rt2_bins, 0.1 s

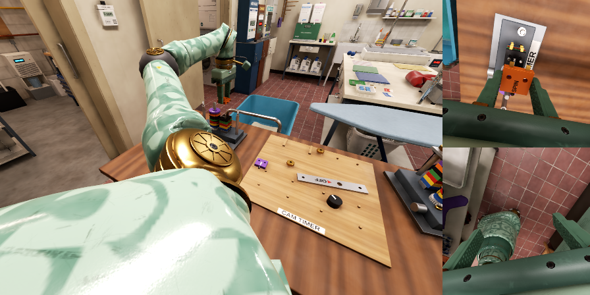R 442 -279 176, 0 0 -100, 0 -100 0, 110. L 185 755 204, 1 0 -100, -62 -79 0, 44. Base. Head 83 38. Camera 93 88 476, 9 78 -62, 99 -12 0

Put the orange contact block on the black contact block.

0 128 128 128 128 128 128 0 128 128 128 128 128 128 168 128 128 128 128 128
